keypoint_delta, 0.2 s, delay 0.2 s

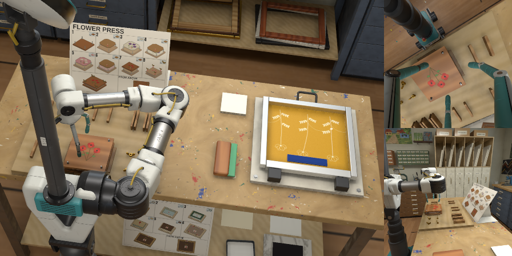R -354 1577 1169, 0 100 0, -39 0 92, 117, tips 0 -64 200, 58 34 200, -55 32 200. Base. Camera 1695, 4 78 62, 100 -6 0

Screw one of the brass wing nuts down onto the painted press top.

R500501501485500534514499466t500520500i483490500m517490500 B500500500
